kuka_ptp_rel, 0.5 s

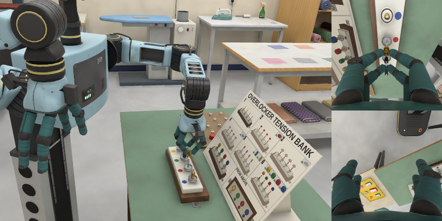R joints 47 128 -18 123 -49 102 106, 260 -398 348, 0 0 -100, 0 100 0, 112, tips 19 -66 131, 19 66 131, -19 66 131, -19 -66 131. L joints 87 17 -89 91 -92 97 -79, 439 27 123, -6 11 -99, -89 -45 0, 8, tips 18 11 131, 19 -13 131, -19 -8 130, -19 7 129. Torso joints 729. Base. Camera 578 -807 660, -23 87 -44, 96 28 5

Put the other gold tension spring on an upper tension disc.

L: PTP_REL {A1 -0.80, A2 0.36, A3 -0.52, A4 0.48, A5 -0.98, A6 -1.28, A7 0.13}
L: GRIP(0.0)
